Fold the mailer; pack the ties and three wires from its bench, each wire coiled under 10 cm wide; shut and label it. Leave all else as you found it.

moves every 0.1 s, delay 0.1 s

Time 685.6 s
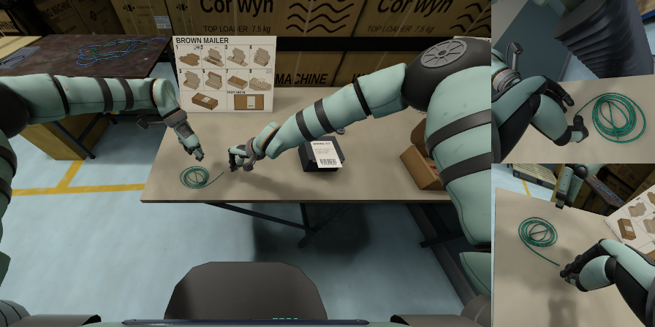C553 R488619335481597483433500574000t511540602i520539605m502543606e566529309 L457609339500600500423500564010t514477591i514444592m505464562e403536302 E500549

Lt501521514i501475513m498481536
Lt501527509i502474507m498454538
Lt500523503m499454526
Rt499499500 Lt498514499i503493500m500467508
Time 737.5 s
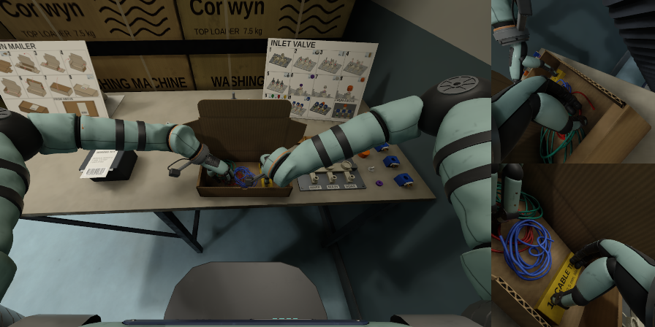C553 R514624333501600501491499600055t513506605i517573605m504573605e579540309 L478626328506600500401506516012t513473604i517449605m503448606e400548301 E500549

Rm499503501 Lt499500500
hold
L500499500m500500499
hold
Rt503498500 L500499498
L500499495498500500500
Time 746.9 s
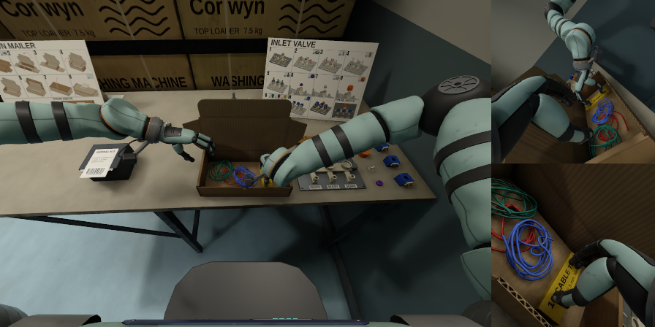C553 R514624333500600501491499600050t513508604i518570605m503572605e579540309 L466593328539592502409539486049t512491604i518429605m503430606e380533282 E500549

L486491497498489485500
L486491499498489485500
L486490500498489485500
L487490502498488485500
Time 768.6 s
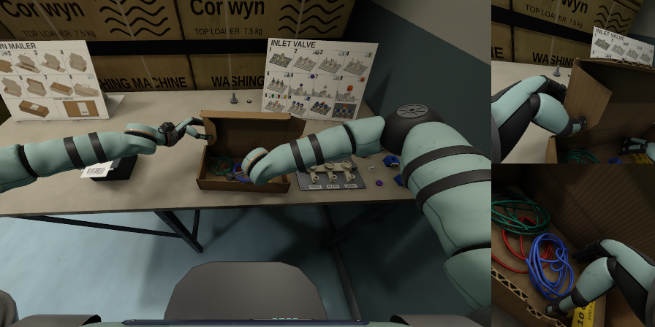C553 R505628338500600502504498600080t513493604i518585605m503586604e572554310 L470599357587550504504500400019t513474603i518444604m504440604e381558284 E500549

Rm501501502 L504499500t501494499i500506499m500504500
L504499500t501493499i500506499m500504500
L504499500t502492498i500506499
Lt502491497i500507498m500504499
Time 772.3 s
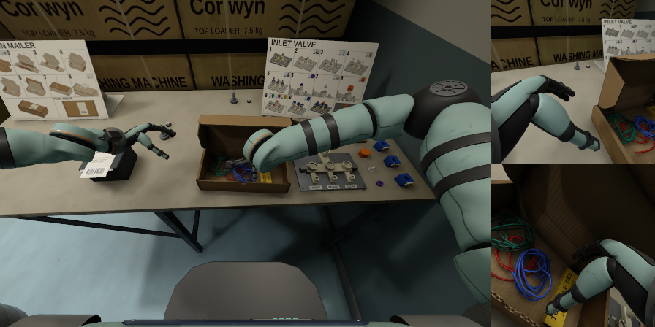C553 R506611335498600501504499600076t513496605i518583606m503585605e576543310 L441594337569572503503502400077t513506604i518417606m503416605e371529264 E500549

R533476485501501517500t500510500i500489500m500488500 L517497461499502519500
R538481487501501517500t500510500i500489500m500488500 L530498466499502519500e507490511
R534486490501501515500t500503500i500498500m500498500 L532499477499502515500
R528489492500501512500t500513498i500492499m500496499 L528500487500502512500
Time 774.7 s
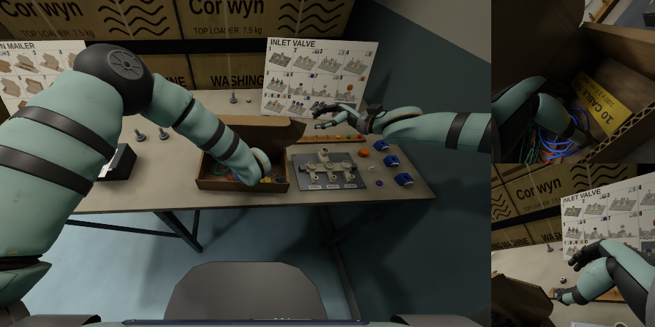C553 R552588360414550511512500599043t513512604i518567605m503567605e620533275 L505628337499600501496501400080t512507604i518414605m504414604e452530310 E500549

R468529514 Lm500500501
R468519507
R484507502
Lm500498502
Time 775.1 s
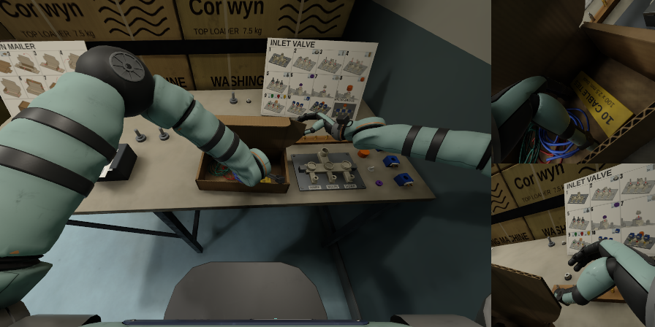C553 R542600365414550510512500599043t513512604i518567605m503567605e616550282 L505628337500600502496502400080t512508604i518415605m503416604e453531310 E500549

R499499499 Li500500499
Lm500498502
Lt501498501m500498502
hold
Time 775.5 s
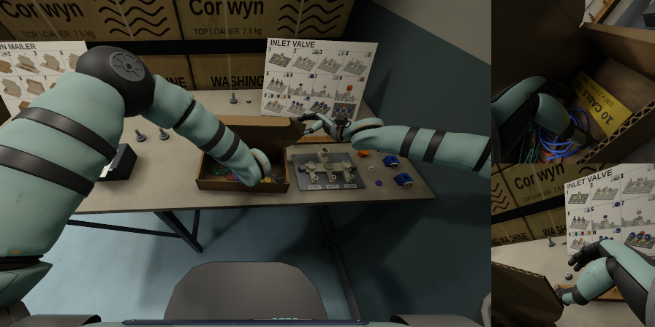C553 R541599365414550511513500599043t513512604i518567605m503567605e616552282 L505628337499600502496502400079t512508604i518417606m503415605e453531310 E500549

Lm500497502
R497499501 Li500496498m500497501
hold
R498499501 Li500497499m500497501
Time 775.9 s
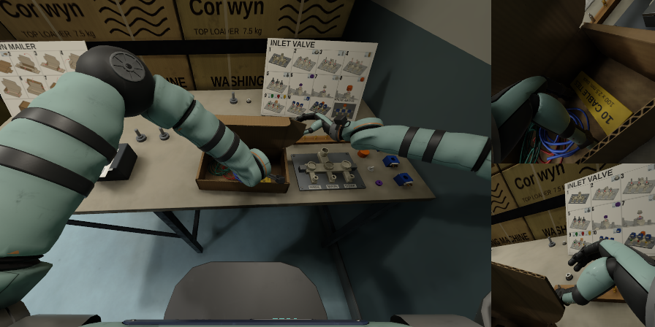C553 R541599365414550511513500599043t513512604i518567605m503567605e616552283 L505628337499600503496503400078t513507604i518417606m503415606e453531310 E500549

Lm500496501
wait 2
R499500495
R501500487
R500499481 Lm500496500
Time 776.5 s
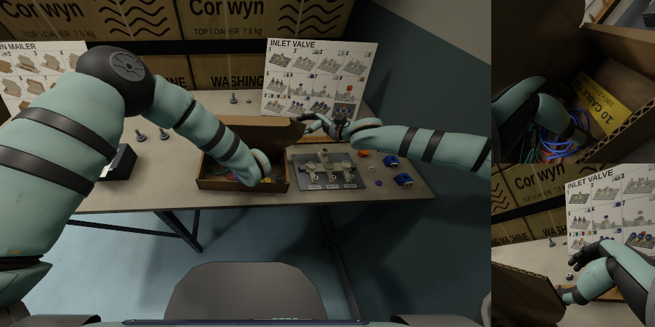C553 R541600364414550511513500599043t513512604i518567605m503567605e617553282 L505628337499600503496503400078t513507604i518417606m503415606e453531310 E500549

R495499478 Lm500495500
R489499479
R484499481 Li500497499
R478499485t501496501 Li500496499
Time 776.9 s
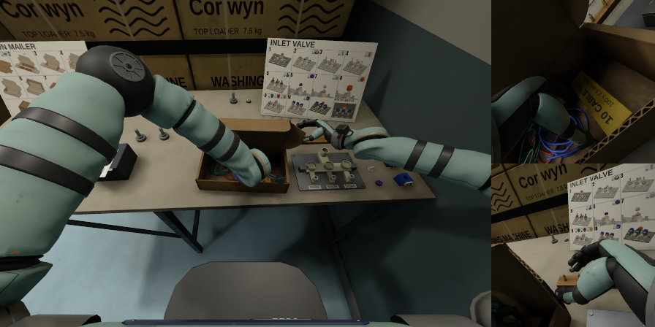C553 R539600356414550511513500599039t512515604i518567605m503567605e620559275 L505628337499600502496502400078t512507604i518417606m503415605e453531310 E500549

R474498490
R474498496t503493501 Li500496498
R475499501t503497501 Li500499499m501495500
R481499506t502501500i500499500 Lm501495501
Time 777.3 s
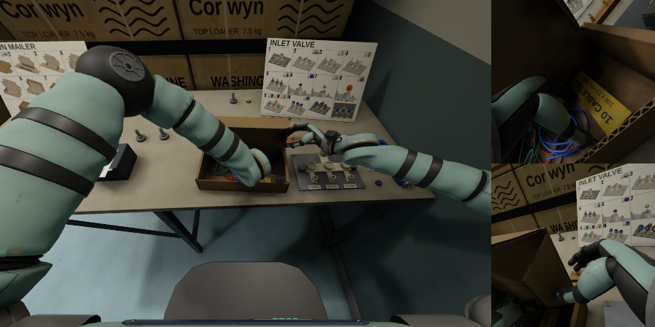C553 R530599351414550511513500599041t511513605i518567605m503567605e618568274 L505628337499600502496502400080t512507604i518414605m503415605e452531310 E500549

R489499509t502511499i500495500m500498500 Li500499500m501495501
R493500508t502515497i500492499m500496499
R494500505t501508499i500497500m500498500
R495500503t500505499i500497500m500497500 Lt501499500
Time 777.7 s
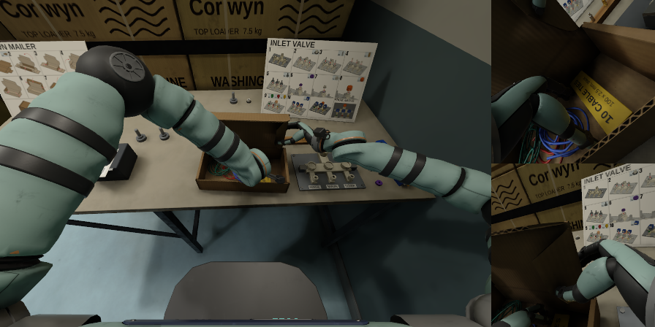C553 R525599354414550511512500599034t513518604i518563605m503565605e615570278 L505628337499600502496502400079t513507604i517415606m504414605e453531310 E500549

R495499502t500503500 L498506500
R495499502i500498500m500498500
R495499501t500504500i500498500m500498500
R496499501i500498500m500498500
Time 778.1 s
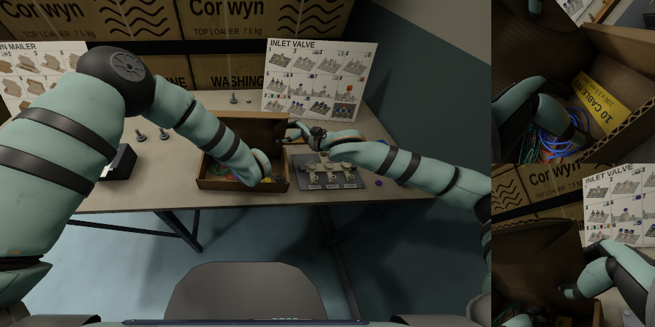C553 R523599355414550511512500599027t513522603i518560605m503562605e614571279 L505628337499600502496502400080t513507604i517414605m503414605e453531310 E500549

R496500501t500503500i500498500m500498500
Rt501503500i500498500m500498500 Lm501494500
R497499500t501503500i500498500m500498500
Rt501503500i500498500m500498500
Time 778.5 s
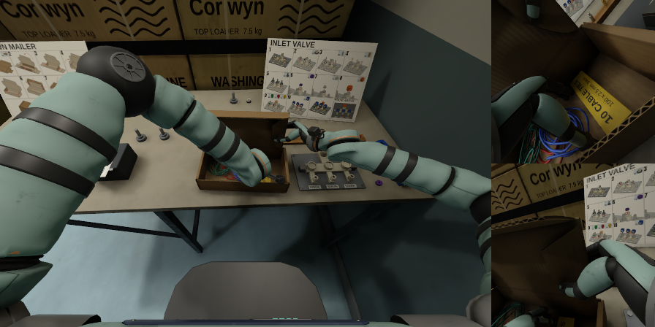C553 R522600355414550511512500599022t512524604i518558605m503560605e613572280 L505628337499600502496502400080t513507604i517414605m503414605e453531310 E500549

R498499501t501503499i500497499m500498500 Lt502498500
Rt501505499i500496499m500497500
Rt501506499i500496499 Lt502497500
Rt501507498i500496499
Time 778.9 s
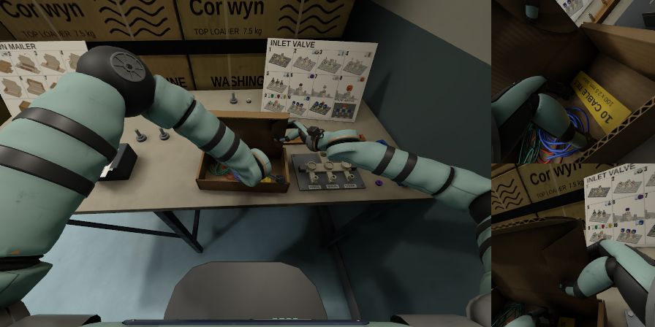C553 R522600355414550511513500599018t513526603i518556605m503558605e613572280 L505628337499600502496502400080t513507604i517414605m503414605e453531310 E500549

R499499501t501508498i500495499m500497499 Lt502496501m501495501
Rt501508498i500494499
Rt501508498i499494499m500497499
Rt501508498i499493499m500497500
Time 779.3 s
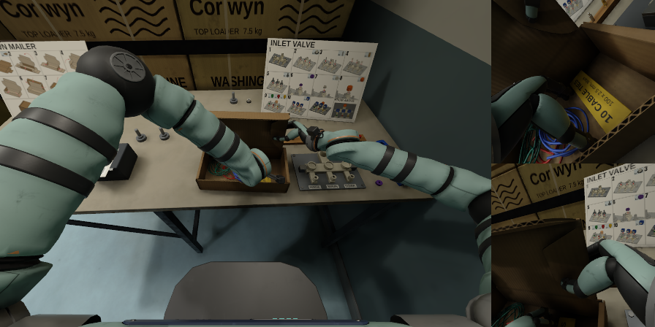C553 R522600355414550511513500599011t513530603i518554604m503555604e613572280 L505628337499600502496502400079t513506604i517414605m503414605e453531310 E500549

Rt500507498m500497500
Rt500504499i500496499m500499500
R502499498t500501500i500500499m500501500 Lt501496500
R504499495t501500500i500501500m500500499
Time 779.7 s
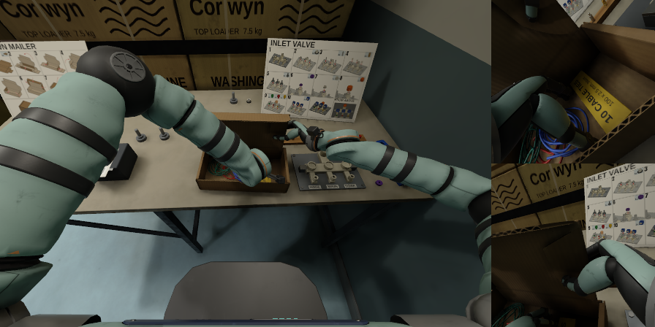C553 R522599355414550511513500599005t513534602i517551604m503552604e613572280 L505628337499600502496502400079t513506604i517414605m503414605e453531310 E500549

R507500493t500499500i500501500m500501500
R510500493i500499500m500499500 Lt500497501
R514499495i500499500m500500499 Lt500497501
R518499497t500500499i500500499m500500499
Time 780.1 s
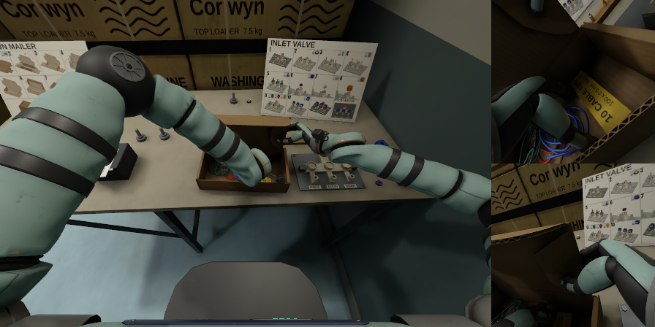C553 R525600352414550511513500599011t513531603i517554605m503555605e615572277 L506628337499600502496502400078t514505604i517414605m504414605e453531310 E500549

R520499500t500492500i500506500m500506499
R522499504t500493501i500503500m500502500 Lt500497500
R530495504t500489501i500508500m500507500
R537491501t500486501i500511500m500510501
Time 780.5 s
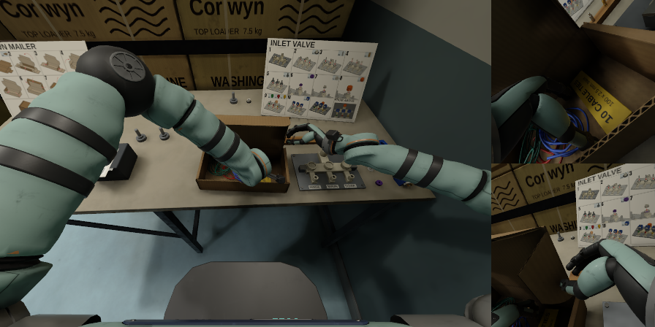C553 R534600352414550511513500599020t513526603i517558605m503559604e620566274 L505628337499600502496502400078t513505604i517414605m503414605e453531310 E500549

R526492499t500488501i500509500m500509501 Lm501496500
R509496500t500491501
Lt500498500
hold
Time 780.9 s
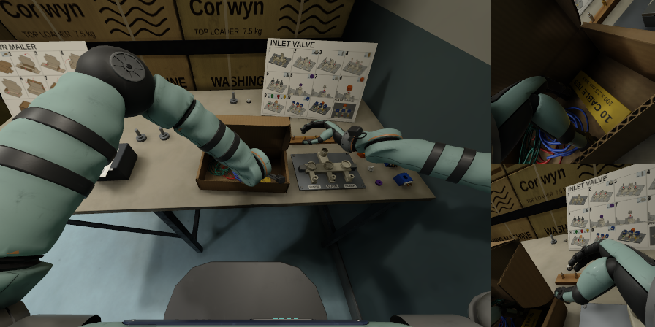C553 R545597352414550511513500599042t513513604i517567605m503568605e624555271 L505628337499600502496502400077t513504604i517414605m503413605e453531310 E500549

L498505500
L499497500t499498500
L501486499
L500475499t499502501m500501500e498478496
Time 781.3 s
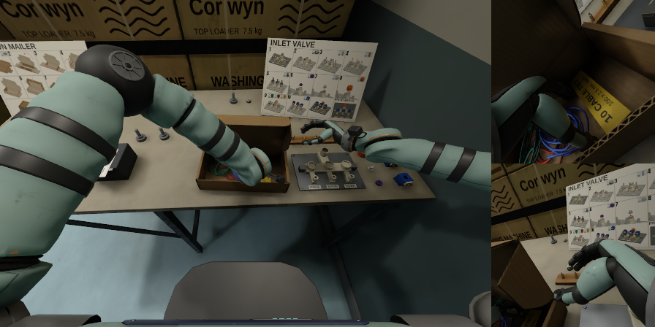C553 R545597352414550511513500599044t513511605i517567605m503568605e624554270 L505627337499600501496501400077t513503604i517414605m504411605e453530310 E500549

L498470498t500503501m499503500
L496469498t500504500m499504500
R499496497m500499500 L496470498
R500479499 L492469486
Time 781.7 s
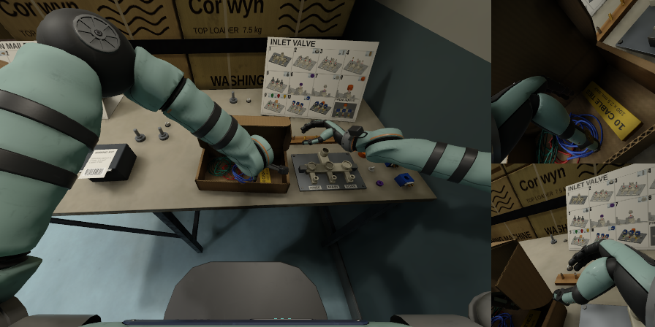C553 R544597352414550511513500599044t513511605i517567605m503568605e624554269 L505616336500600500496500400079t513506605i517414605m504413605e450520307 E500549

R501460500500500499500 L488468472
R500459498497498495500e496445506 L484470467
R501466499495497491500 L481475468
R501469500494497488500 L476478471
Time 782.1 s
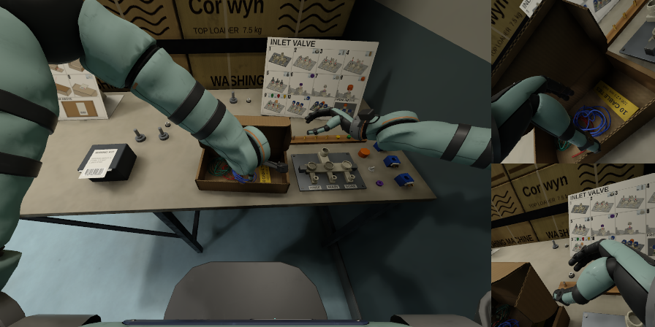C553 R545584352415552509511502599044t513511605i517567605m503567605e623540270 L501603327500600501496501400080t512507604i517414605m503414605e445507302 E500549

R499467500492495486500 L466480476
R498470499492495488500 L465485483e462490493
R498482499495497494500 L479492491e461515506
Le465536516
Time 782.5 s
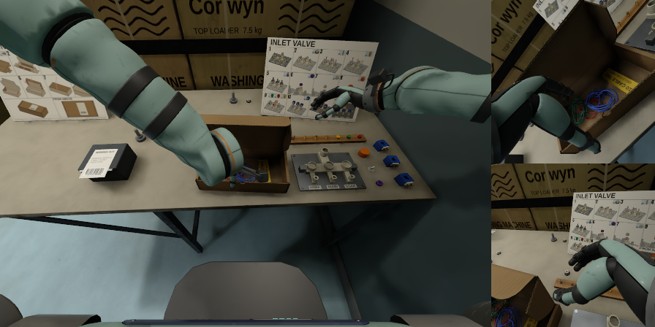C553 R546572352426567498506510599044t513511605i517567605m503567605e621526271 L489594317500600501496501400080t512507604i517414605m503414605e434499298 E500549

Le469547518
L499500500500500500500e472551515
Re500502501 Le474555512
Le479558509
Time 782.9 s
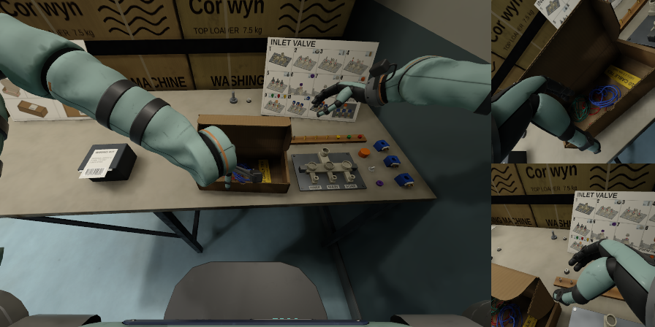C553 R547571352427568496506512599044t513511605i517567605m503567605e620525271 L487594316500600500496500400080t512507604i517414605m503414605e420517304 E500549

Le483560506
Le490561502
Le493561499
Le498561495
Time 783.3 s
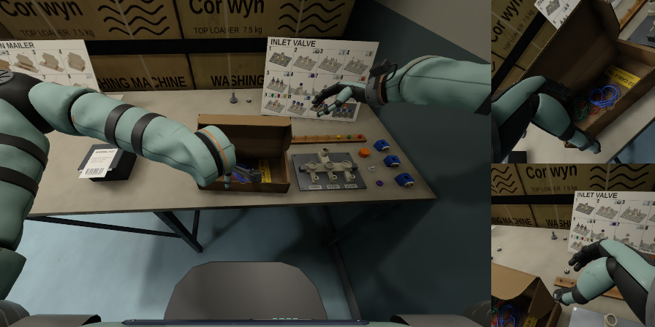C553 R547571352427568496506512599044t513511605i517567605m503567605e621525271 L487594316500600500496500400080t512507604i517414605m503414605e413541307 E500549

R496492499498499496500 L487499498500502500500t500493501i500504500m500505500e487551488
R492478500495496490500 L466495497501505500500t500487501i500509500m500511500e463530478
R483473500492495486500 L451493497501507500500t500487500i500510500m500511500e446517468
R472477499491494485500 L446493497500509500500t500490500i500510500m500512500e442512458
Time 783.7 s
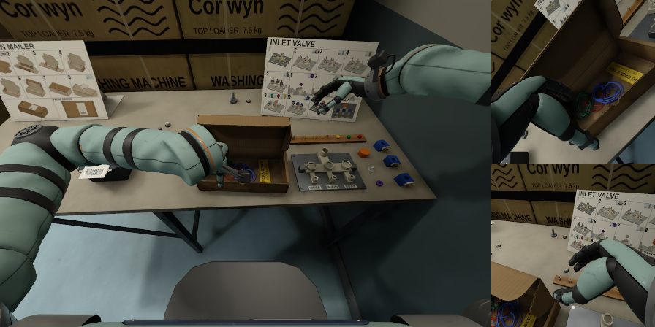C553 R545567352432572492504515599044t513511605i517567605m503567605e618523273 L480593316500600500492500400070t513501605i517419606m503419605e404560301 E500549

R471485500492495486500 L454493497500510500500t500492500i500510500m500512500e458529456
R478492500494496490500 L468493497500508501500t500489500i500510500m500512500e495572462
R484496500495497492500 L475495497499505501500t500490500i500510500m500505500e538605465
R486497500496498493500 L475497499500504501500t500498500i500505500m500505500e555594466
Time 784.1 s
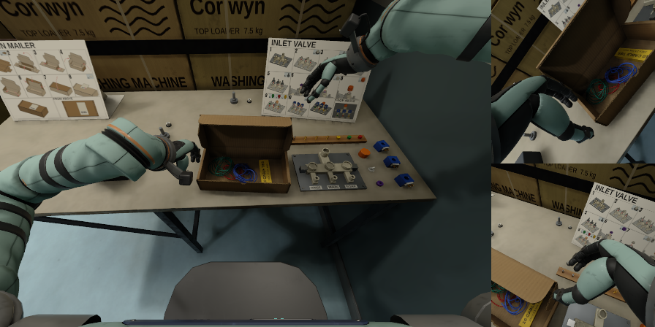C553 R536561352448582478500526596044t513511605i517567605m503567605e610516283 L463590315501600500478500402044t513489605i517432606m503434606e391577284 E500549

R485498500496497493500 L474498501501505501500t500497500i500505500e535551474
R481497499495497492500 L472497499500506501500t500495499i500504499m500504499e508520481
R477496499495497491500 L468497495499506501500t500499500i500502500m500502500e483501481
R476497500495496490500 L466497492500506501500t500499500e444472472
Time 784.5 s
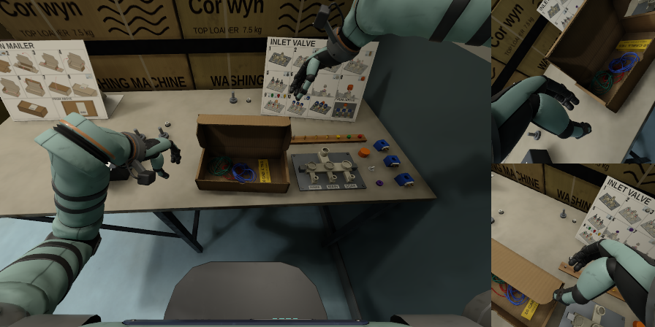C553 R528560352459586469500534594044t513511605i517567605m503567605e599513290 L449588315501600499470500405032t513483605i517439606m503439605e402603271 E500549

R476499500495496490500 L467496490501506501500e428456463
R476500499495496490500 L467495490502507500500e454472462
R477501500494496490500 L467496489501508499500e483498464
R474504501493496489500 L461496487500509500500e494508464
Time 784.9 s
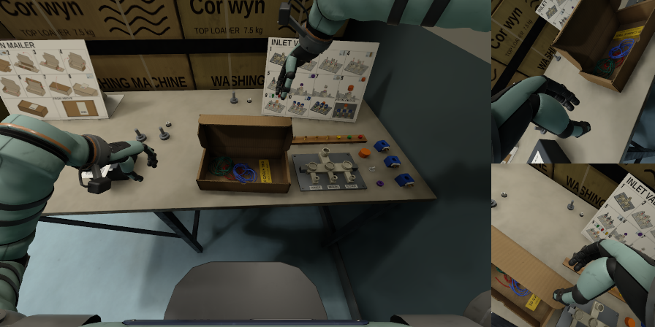C553 R519560352474588460500541591044t513511605i517567605m503567605e586509297 L435587311500600500461500408030t513482605i517439606m503440606e381591257 E500549

R470509501492495487500 L455496485499510500500e497508464
R466513501493495487500 L452497483499511500500e497506467
R467514500495496490500 L450497483500511501500e497502471
R481509499 L450497483500511501500e495498476
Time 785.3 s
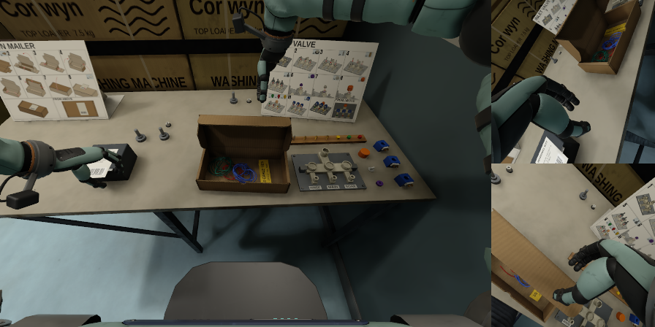C553 R506564352493585448502552585044t513511605i517567605m503567605e564510304 L416586305501600501447501415030t513482605i517439606m503440606e379594241 E500549

R496501499500500499500 L457497484499510501500e495495481
L478497490499506501500
R503498499 L495497496
hold
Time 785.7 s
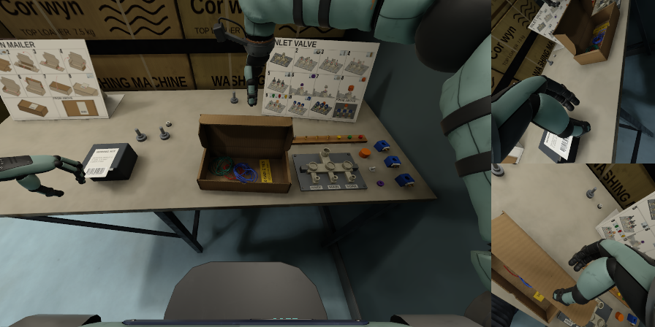C553 R502567352498584446503554584044t513511605i517567605m503567605e558512305 L399585299501600501436501423030t513482605i517439606m503440606e378593232 E500549

hold
hold
hold
R502498497 L501499498
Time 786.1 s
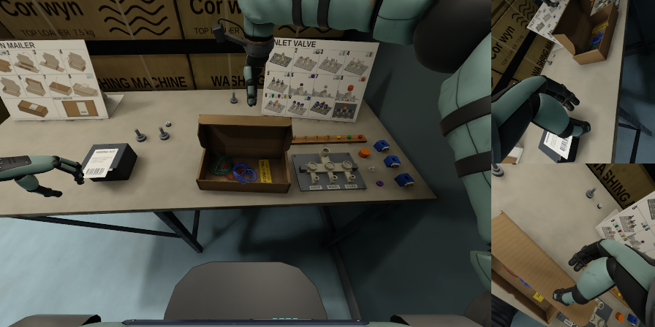C553 R501567353498584446503554584044t513511605i517567605m503567605e557512305 L398585299500600500436500423030t513482605i517439606m503440606e377593232 E500549

R504498497 L501499497
hold
hold
hold
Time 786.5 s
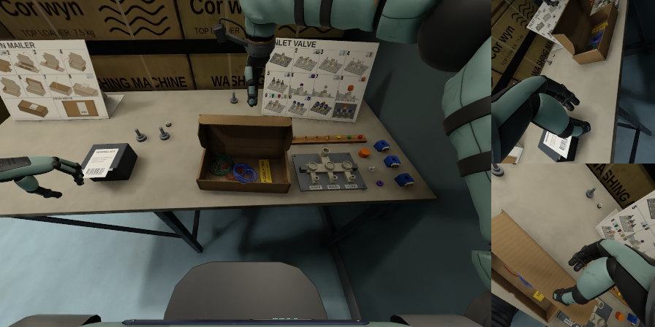C553 R502567352498584446503554584044t513511605i517567605m503567605e558512305 L398586299500600500436500423030t513482605i517439606m503440606e377593232 E500549

R501511498499500500500t500501499i500499500m500499500
R501523497497500500500t500504499i500497500
R502527497497500500500t500501500i500499500
R502525497t500502500i500498500m500498500
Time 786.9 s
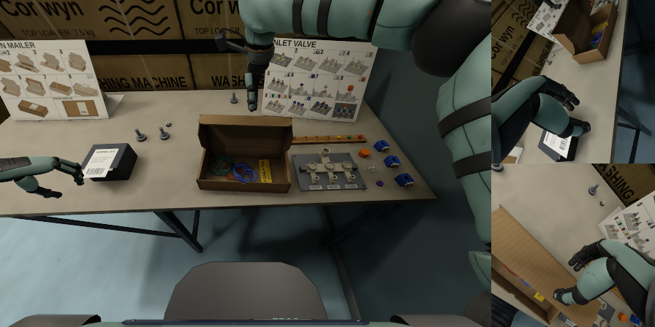C553 R502572352498583445503556583042t513512604i517567605m503567605e558515306 L398586299500600500436500423030t513482605i517439606m503440606e377593232 E500549

R502517494504501500500t500503500m500499500
R501507491509501500500t500511499i500494500m500497500
R501502488511500500500t500503500i500498500m500499500e511486494
R500502488511499500500t500506500i500496500m500498500
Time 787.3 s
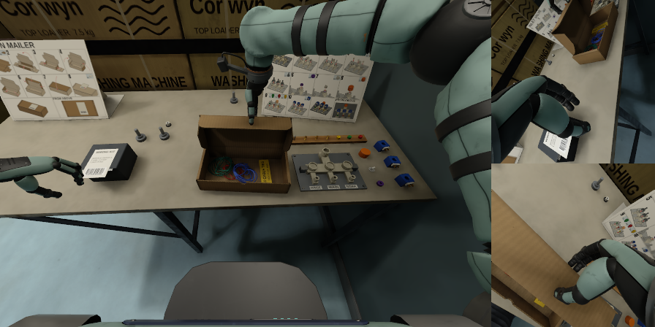C553 R502580350498586449504551586038t513514604i517564605m503565605e561516306 L398586299500600500436500423030t513482605i517439606m503440606e377593231 E500549

R500503490511499500500
R501504491511500500500t500506500i500496500m500497500
R501504490511500500500t501506499i500496500m500497500
R500504489511500499500t500505499i500497500
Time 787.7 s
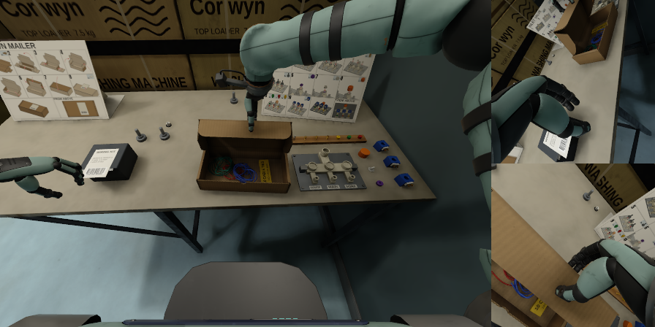C553 R502582347498593464504536593033t513517605i517562605m503563605e564511304 L398586299500600500436500423030t513482605i517439606m503440606e377593232 E500549

R501507486514500499500t500501500i500499500m500501500
R500511483516500499500t500499500i500501500m500502500 L501498499
R500513482517500499500
R500514481516500499500
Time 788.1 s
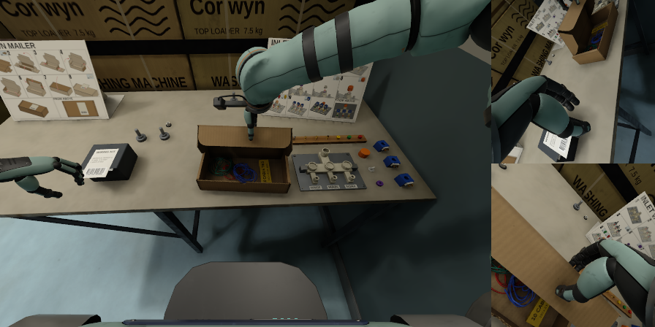C553 R501585342499599485504515599033t513517604i517561605m503563605e564505302 L398586299500600500436500423030t513482605i517439606m503440606e377593232 E500549

R501516481515500499500i500501500m500501500
R501519482515500500500t501500500m500501500
R500521484516501500500t500501500
R500520486515501499500t500501500e469508504
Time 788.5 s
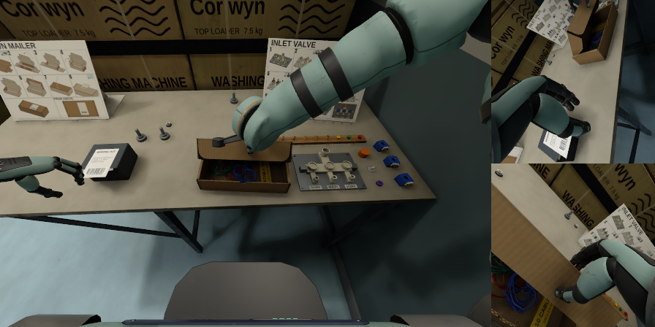C553 R501592335500600508504492600037t513515604i517564605m503565605e559504301 L398586299500600500436500423030t513482605i517439606m503440606e377593232 E500549

R500512492510500499500e478506502
Re491503501
R501501500501500500500t500503500
hold
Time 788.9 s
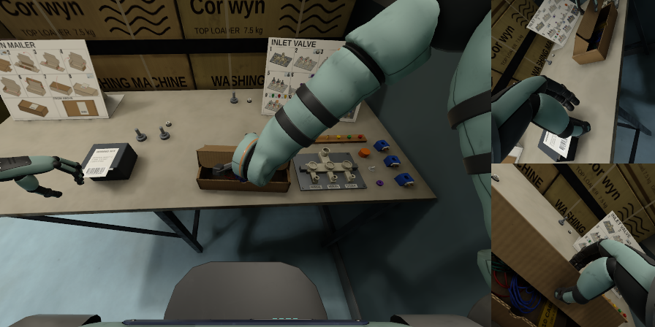C553 R501597332501597523504477597039t512513605i517565605m503565605e551505302 L398586299500600500436500423030t513482605i517439606m503440606e377593232 E500549

Rt500504500
R501502500501500500500i500498499
R501510497507500499500t501505500e495520509
R500518495513500499500t501504500i500499500m500501500e508553523
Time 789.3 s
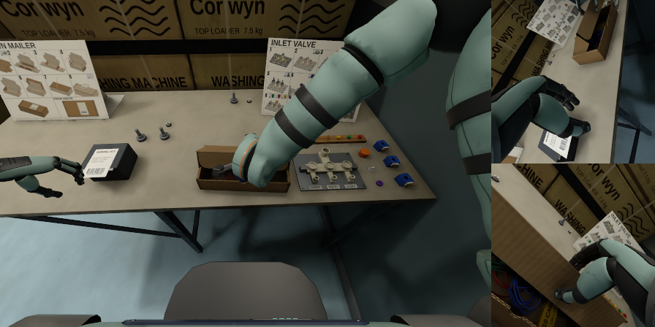C553 R501598331500597523504477597039t512513605i517565605m503565605e550506302 L398586299500600500436500423030t513482605i517439606m503440606e377593232 E500549

R500517495510500500500i500499500e516557523
R501514497t500503500i500499500m500501500e513542513
R500514496504499500500i500499500e518549511
R500513496507500500500t500504499e526568509
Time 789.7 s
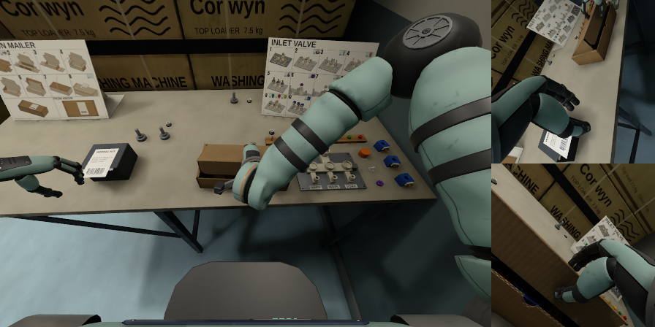C553 R501604329501594535503465594041t513513605i517565605m503568605e554524310 L398585299500600500436500423030t513482605i517439606m503440606e377593232 E500549

R501511498508501500500e525571503
R502509498508501500500e518560497
R503506499506501500500m500498499e509537496
hold
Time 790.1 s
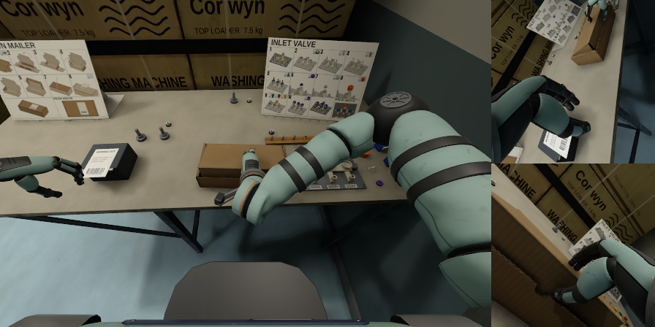C553 R500608328501590544503456590042t513513604i517566605m503569605e564551311 L398585299500600500436500423030t513482605i517439606m503440606e377593232 E500549

Rm500497499
Ri500497500
R502500500499500499500t501500500i500501500m501500500
R502499499493500499500t500494500i500506500m501506500e506501499
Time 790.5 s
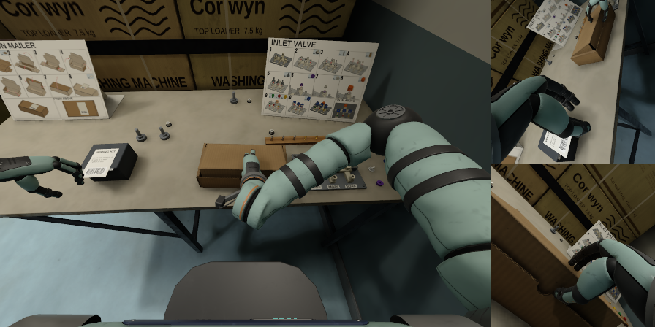C553 R501609328501589546504454589041t513513604i518567605m503568605e565554311 L398586299500600500436500423030t513482605i517439606m503440606e377593232 E500549

R502497499486500500500t500493500i500507501m501507501e513502498
R502496498483500501500t500493500i500507501m500506501
R501496497483500501500i500505500m500502500
R501496497483500500500t500498500m499499500
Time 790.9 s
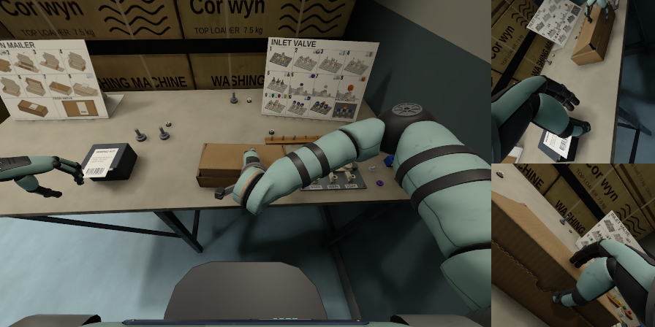C553 R501608327501596528503472596056t513507604i518575606m504576605e569553310 L398585299500600500436500423030t513482605i517439606m503440606e377593232 E500549

R501496497484500500500t500496500i500504499m499500500
R500499495490500501500
R501502493t500496500i500501500m500501500
R501505492t500496500i500501500m500501500
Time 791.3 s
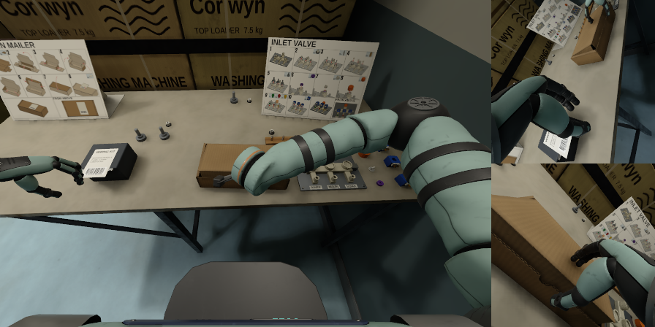C553 R500608325500600509503491599064t513503604i518579605m503579605e572550310 L398585299500600500436500423030t513482605i517439606m503440606e377593232 E500549

R501507492
R501507493t500497500i500502500m501500500
R500507494m500499500
R500507495499500500500
